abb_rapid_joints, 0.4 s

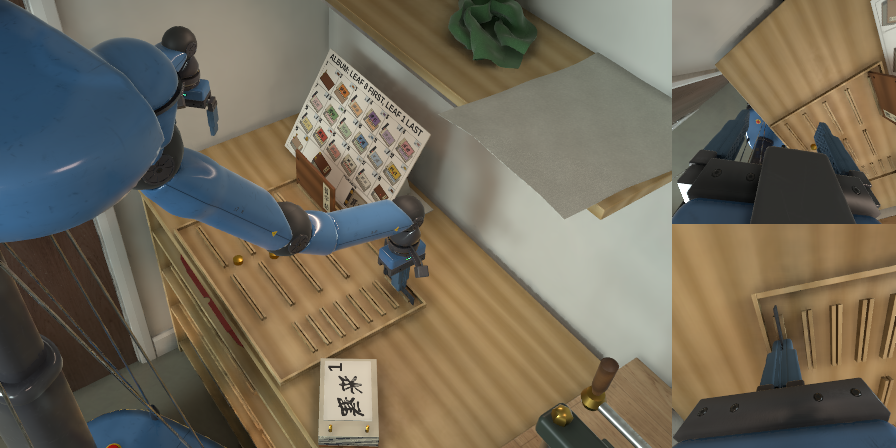R joints 27 31 42 0 -73 -88, 535 -451 828, 0 0 -100, -87 50 0, 2. L joints -10 30 80 0 -110 25, 596 125 1026, 0 0 -100, 26 -96 0, 94. Torso joints 806. Base. Camera -505 -810 2136, 62 31 -72, 46 -89 1
T_ROB_R: MoveAbsJ [27.4,31.3,41.8,-0.1,-73.2,-87.6], vmax, fine, tool0;
T_ROB_R: g_MoveTo 1.7;
T_ROB_L: MoveAbsJ [-9.9,29.8,80.3,0.1,-110.0,25.2], vmax, fine, tool0;
T_ROB_L: g_MoveTo 94.0;
Set_torso [806.4];
Set_base [0.0,0.0,0.0];

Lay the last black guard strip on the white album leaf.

T_ROB_R: MoveAbsJ [27.4,29.6,46.8,-0.1,-76.5,-87.8], vmax, fine, tool0;
T_ROB_R: g_MoveTo 0.0;
T_ROB_L: MoveAbsJ [-9.9,29.8,80.4,0.1,-110.0,25.2], vmax, fine, tool0;
